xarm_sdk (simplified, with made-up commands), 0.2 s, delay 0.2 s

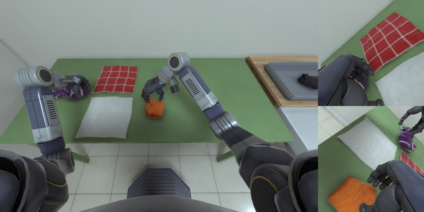R 481 25 905, 1 -6 -100, -7 100 -6, 44, tips 15 17 124, 21 76 125, 4 76 125, -13 76 121, -27 79 109. L 508 375 932, 0 0 -100, -100 0 0, 52, tips 15 -14 124, 21 -80 125, 4 -80 125, -13 -81 122, -27 -83 109. Base. Head 0 56. Camera 105 1 1410, 56 0 -83, 0 -100 0
right.set_servo_cartesian([480.9, 25.0, 905.3, -176.4, 0.2, -176.0])
right.set_gripper_position(388)
right.move_thumb(15.1, 17.2, 124.2)
right.move_index(21.3, 76.1, 125.1)
right.move_middle(3.9, 76.0, 125.4)
right.move_ring(-12.7, 76.2, 121.2)
right.move_little(-27.4, 78.8, 109.1)
left.set_servo_cartesian([507.7, 374.6, 931.7, 179.8, -0.3, -90.2])
left.set_gripper_position(459)
left.move_thumb(15.1, -13.6, 124.0)
left.move_index(21.1, -80.4, 125.1)
left.move_middle(3.7, -80.3, 125.2)
left.move_ring(-12.6, -80.6, 121.5)
left.move_little(-27.3, -82.8, 109.5)
base.move(0.0, 0.0, 0.0)
head.move(-0.1, 56.0)

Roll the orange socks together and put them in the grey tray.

right.set_servo_cartesian([481.7, 18.3, 907.6, -179.8, 0.0, -176.0])
right.set_gripper_position(387)
right.move_thumb(15.0, 16.9, 124.3)
right.move_index(21.1, 76.6, 125.1)
right.move_middle(3.9, 76.5, 125.5)
right.move_ring(-13.0, 75.8, 121.5)
right.move_little(-27.8, 79.3, 109.7)
left.set_servo_cartesian([507.8, 374.4, 931.8, 179.8, -0.2, -90.2])
left.set_gripper_position(462)
left.move_thumb(15.2, -13.1, 123.7)
left.move_index(21.1, -81.4, 124.5)
left.move_middle(3.7, -80.7, 124.6)
left.move_ring(-12.7, -80.8, 121.1)
left.move_little(-27.2, -83.0, 109.4)
